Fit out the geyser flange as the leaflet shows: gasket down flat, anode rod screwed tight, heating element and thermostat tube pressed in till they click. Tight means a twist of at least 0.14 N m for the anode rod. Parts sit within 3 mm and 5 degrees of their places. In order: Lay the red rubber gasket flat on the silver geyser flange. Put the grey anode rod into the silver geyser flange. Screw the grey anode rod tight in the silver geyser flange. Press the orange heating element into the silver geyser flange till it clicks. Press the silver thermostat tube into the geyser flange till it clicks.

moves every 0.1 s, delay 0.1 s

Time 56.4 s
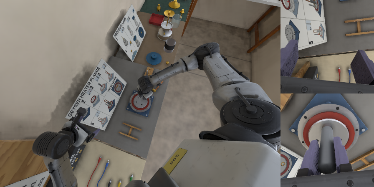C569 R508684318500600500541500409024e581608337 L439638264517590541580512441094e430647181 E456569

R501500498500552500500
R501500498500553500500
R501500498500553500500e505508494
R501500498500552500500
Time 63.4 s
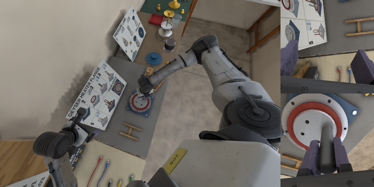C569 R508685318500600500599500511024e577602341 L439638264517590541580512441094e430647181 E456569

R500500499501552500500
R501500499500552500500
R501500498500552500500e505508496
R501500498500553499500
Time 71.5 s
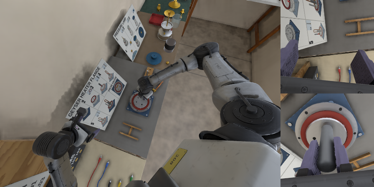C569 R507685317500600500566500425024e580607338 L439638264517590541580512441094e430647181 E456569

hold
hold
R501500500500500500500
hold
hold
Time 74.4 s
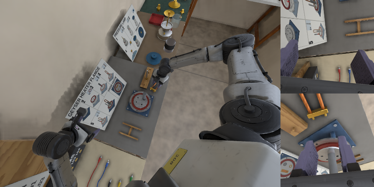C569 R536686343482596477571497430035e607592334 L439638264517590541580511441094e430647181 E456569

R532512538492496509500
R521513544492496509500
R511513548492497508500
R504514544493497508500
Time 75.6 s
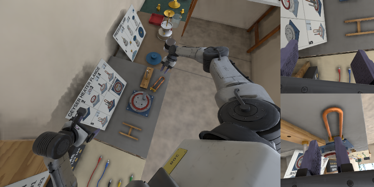C569 R549697374465583457577500437026e590609335 L439638264517590541580512441094e430647181 E456569

R496502496
R493505492
R488512484
R483517478501500500500
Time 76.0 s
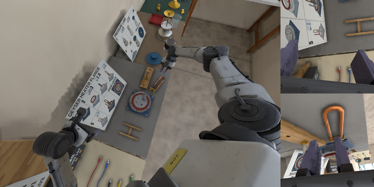C569 R546699372465583457577500437026e590609334 L439638264517590541580512441094e430647181 E456569

R481521476
R483523479
R488522485
R492518490
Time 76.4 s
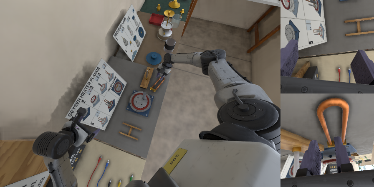C569 R539708362465583457577500437026e587614332 L439638264517590541580511441094e430647181 E456569

R497512496
R499507499
hold
R500501500
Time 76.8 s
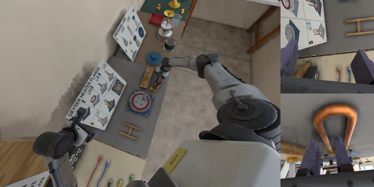C569 R537713361465583457577500437026e585617331 L439638264517590541580512441094e430647181 E456569

hold
hold
R500501500500500499474
hold
hold
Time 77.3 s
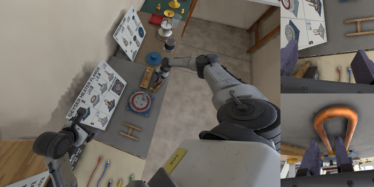C569 R537713361466584457577500437026e585617331 L439638264517590541580512441094e430647181 E456569

hold
hold
hold
hold
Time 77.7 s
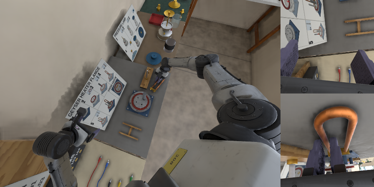C569 R537713361466584457577500437008e585617331 L439638264517590541580512441094e430647181 E456569

R500496500
R499491500501499501500
R495481499504496504500e516482506
R490471497508493507500e523475507
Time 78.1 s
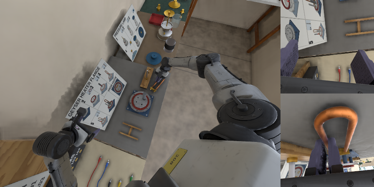C569 R537710361465584458578501438008e588613333 L439638264517590541580511441094e430647181 E456569

R484461495513488512500e529471505
R478456492518483516500e530470503
R473454490523480518500e528470502
R471452490525479518500
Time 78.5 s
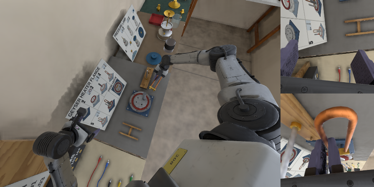C569 R529694358457585470586529459008e601601334 L439638264518590541580511441094e430647181 E456569

R472453489526478516500
R471456487527478515500
R469465480527479514500
R469476474527481512500
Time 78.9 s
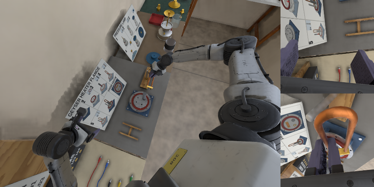C569 R516674353444582489582557505008e607592334 L439638264517590541580511441094e430647181 E456569

R471487470525483510500
R474496469523485508500e499519494
R475499469522486507500e500533487
R474499466525485506500e499541482
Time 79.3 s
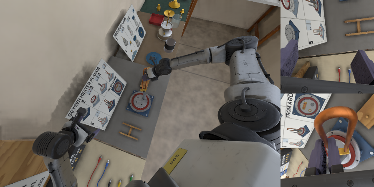C569 R504670340434575503568557546008e607600331 L439638264517590541580511441094e430647181 E456569

R472499463529485506500e495543481
R473500461531485506500e492543479
R479502460533485505500
R492507462532486504500
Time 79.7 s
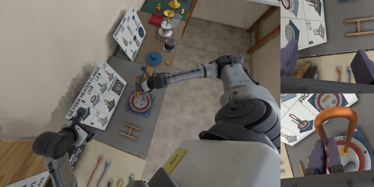C569 R493669324426565518550534580008e604618322 L439638264517590541580511441094e430647181 E456569

R504511467528488503500
R510511477520492502500
R508509486512495501500
R504505495506498500500
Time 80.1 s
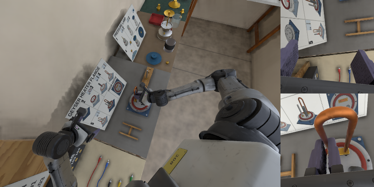C569 R494674311421554529536503593008e608626313 L439638264518590541580511441094e430647181 E456569

hold
hold
R500500500
R500502500
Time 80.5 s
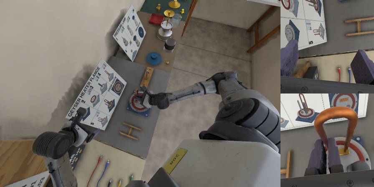C569 R494675311421553530535500594008e608626312 L439638264517590541580511441094e430647181 E456569

R500504500
R500505500501500500500
R501505501
R501505501
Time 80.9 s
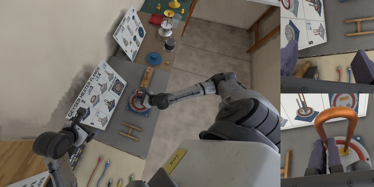C569 R495677311421553530535500594008e608627311 L439638264517590541580511441094e430647181 E456569

R500505500
R500506500
R500506500
R500506500
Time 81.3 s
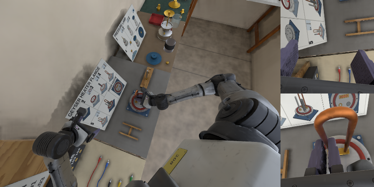C569 R495679311421553530535499594008e607628310 L439638264517590541580511441094e430647181 E456569

R500505500
R500506500
R500506500
hold
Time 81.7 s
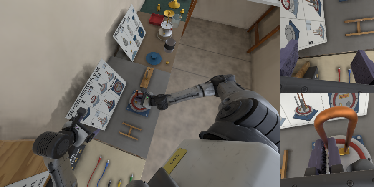C569 R494680311420552530535500594008e608629310 L439638264517590541580512441094e430647181 E456569

hold
R500503499
R500500499
R500499499
hold
R500499499500499500500
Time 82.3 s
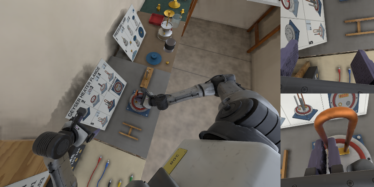C569 R495680311421553530535500594008e607628310 L439638264517590541580511441094e430647181 E456569

hold
hold
R500499499500499500515
R500499499500499500512
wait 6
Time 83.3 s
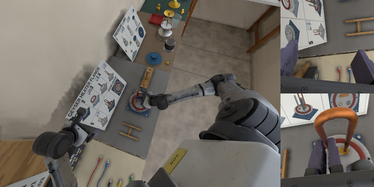C569 R495680311421553530535500594008e607628310 L439638264517590541580512441094e430647181 E456569

hold
R501500501500500500500
hold
R505497498
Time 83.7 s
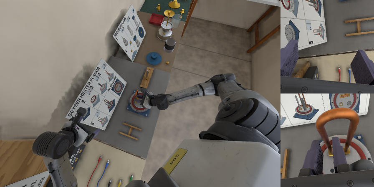C569 R495679311420553529534500594020e607628311 L439638264517590541580512441094e430647181 E456569

R511493496
R522486495499501499500
R531480495497503498500
R537477502494506495500
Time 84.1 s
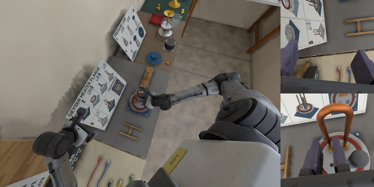C569 R501675309421554530536501593020e615621312 L439638264517590541580511441094e430647181 E456569

R538477512491509492500
R531482528490512490500
R522488541489515489512
R513492552489516489500
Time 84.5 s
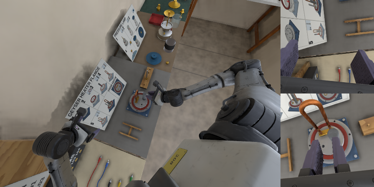C569 R516666317433567533550507586020e621603320 L439638264518590541580511441094e430647181 E456569

R509495558490516489500
R506497560491517489500
R504498558492518489500
R497502555493518490500
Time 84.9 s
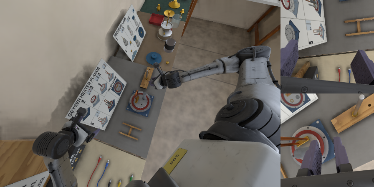C569 R520664341454581536571510570032e617597326 L439638264517590541580512441094e430647181 E456569

R490508553495518490500
R485513548496517491500
R484516540497515492500
R488515526498511494500
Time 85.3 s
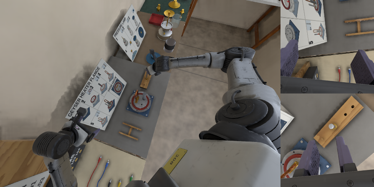C569 R516668363475589538587504549032e603607330 L439638264517590541580512441094e430647181 E456569

R493512514500506497500
R498507505
R500503501
hold
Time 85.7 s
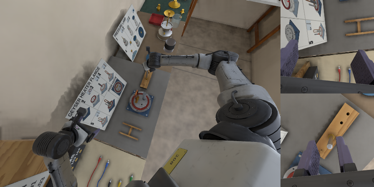C569 R514672369482590539591500542032e598610330 L439638264517590541580512441094e430647181 E456569

hold
R500506500
R500513500
R500523500
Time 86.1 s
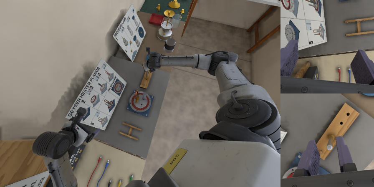C569 R514675369482590539591500542032e598611330 L439638264517590541580512441094e430647181 E456569

R500530500499500500500
R501529500
R500524499
R500516500
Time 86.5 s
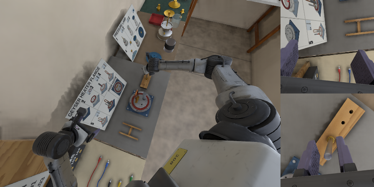C569 R514687369482591538591501542032e595617328 L439638264517590541580511441094e430647181 E456569

R500508500
R500503500
hold
R500500500
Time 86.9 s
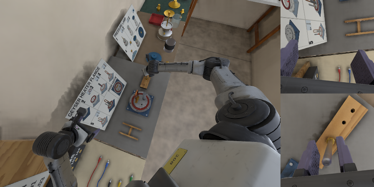C569 R514689369482591538591501542032e594618327 L439638264517590541580512441094e430647181 E456569

hold
R500499501500500500468
R500500500
R500501500
hold
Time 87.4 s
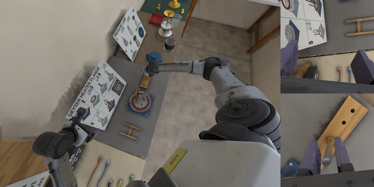C569 R514689369482591538591501542017e594618327 L439638264517590541580512441094e430647181 E456569

hold
hold
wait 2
R500496500
R500491500
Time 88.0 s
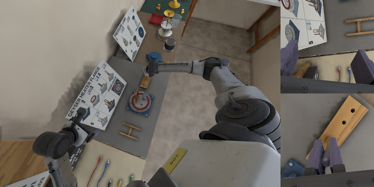C569 R514689369482591538591501542011e594618327 L439638264517590541580512441094e430647181 E456569

R500482500
R501476500e507492502
R504474495500499500500
R510475488500498499500
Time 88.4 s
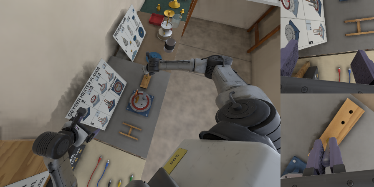C569 R514681369482591538591501542011e598614328 L439638264517590541580512441094e430647181 E456569

R519477476500495499500
R527480465499493500500
R530483457499492500500
R527486452499491500500
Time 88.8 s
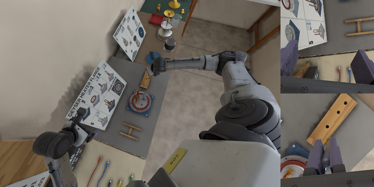C569 R523671357479591536587500549011e611603327 L439638264518590541580511441094e430647181 E456569

R516490447500491500500
R504493443500490500500
R491498443499490500500
R480502446499491500500
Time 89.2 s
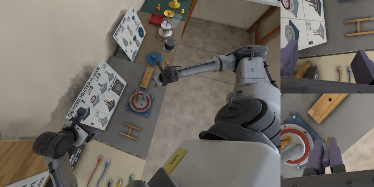C569 R528667333474591533579500561011e616600325 L439638264518590541580511441094e430647181 E456569

R468507453500491500500
R459510460500491500500
R455512467500491500500
R457513473501492501500
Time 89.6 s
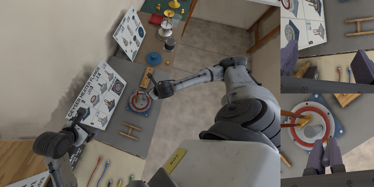C569 R513670314470591529570500571011e603619322 L439638264517590541580511441094e430647181 E456569

R469512481501494501500
R483508489
R493504496500499500500
hold
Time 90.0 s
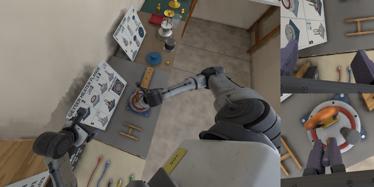C569 R502675307468590528565500576011e594627320 L439638264517590541580512441094e430647181 E456569

hold
hold
hold
R500501500
R501503501
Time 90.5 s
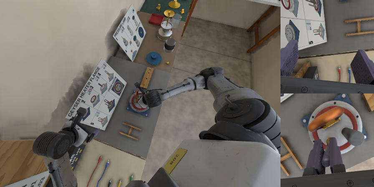C569 R501675307468590528565500576011e594627320 L439638264517590541580512441094e430647181 E456569

R501505501
R500506500
R500506499
R500505500
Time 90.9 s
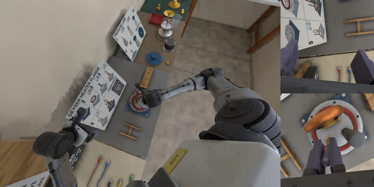C569 R501677308468590528565500576011e594628319 L439638264517590541580511441094e430647181 E456569

R500505501
R500506500
R500506500
R500506500
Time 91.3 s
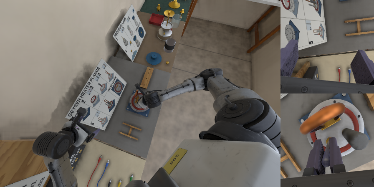C569 R501680308468590528565500576011e594628319 L439638264517590541580511441094e430647181 E456569

R500505500
R501506499
R501507499
hold
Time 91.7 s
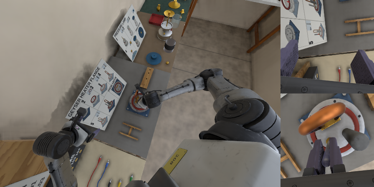C569 R501680308468591528565500576011e594629319 L439638264517590541580512441094e430647181 E456569

hold
R500503499
R500499499
hold
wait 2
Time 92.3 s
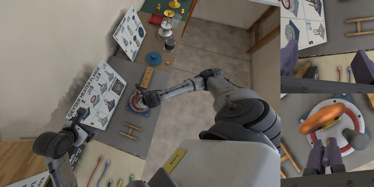C569 R501680308468591528565500576011e594628319 L439638264517590541580512441094e430647181 E456569

R500498499500500500514
R500498499500500500512
hold
hold
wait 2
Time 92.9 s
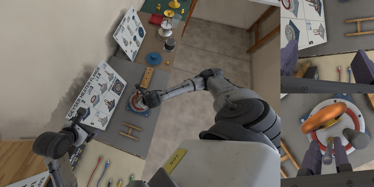C569 R501679307468591528565500576023e594628319 L439638264517590541580512441094e430647181 E456569

hold
R502496500
R503489499500500500526
R502478498
R501468498
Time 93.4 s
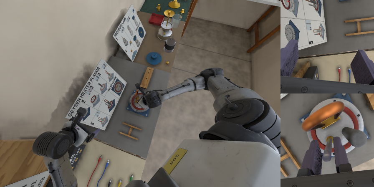C569 R502676307468591528565500576023e594627320 L439638264517590541580511441094e430647181 E456569

R499462500
R498463502e496493508
R498471503
R498481502
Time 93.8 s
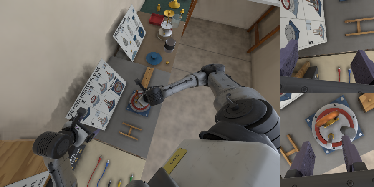C569 R502660307468590528565500576049e593623324 L439638264517590541580512441094e430647181 E456569

R498491501
R499498500
hold
hold
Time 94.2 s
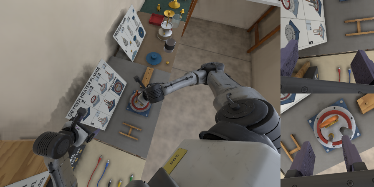C569 R501657307468591528565500576049e592623324 L439638264517590541580511441094e430647181 E456569

hold
hold
hold
hold
